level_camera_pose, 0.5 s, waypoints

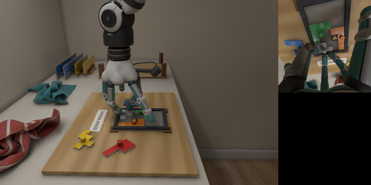R -54 279 520, 0 100 0, -92 0 -40, 21, tips 0 -18 147, 112 -37 129, 11 15 146, -11 15 146, -112 -36 130. Camera 322, -1 40 91, 100 2 0
R487570380500600500408500460021t500500500i500500500m500500500r500500500l500500500

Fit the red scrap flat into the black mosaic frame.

R487565368500600500400500502021i501500500m500500501l498500498
